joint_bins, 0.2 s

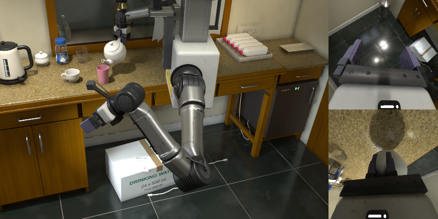R joints 47 100 -67 76 -77 72 -81, 297 -760 177, 1 2 -100, -84 55 0, 17. L joints 8 69 37 124 -88 91 0, 395 456 427, 68 -31 -67, -46 -89 -5, 94. Torso joints 401. Base. Camera 303 1462 1130, -11 -83 -55, -99 10 5

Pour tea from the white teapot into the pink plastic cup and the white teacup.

126 129 141 139 106 141 145 1 128 128 128 128 128 128 128 255 128 128 128 128
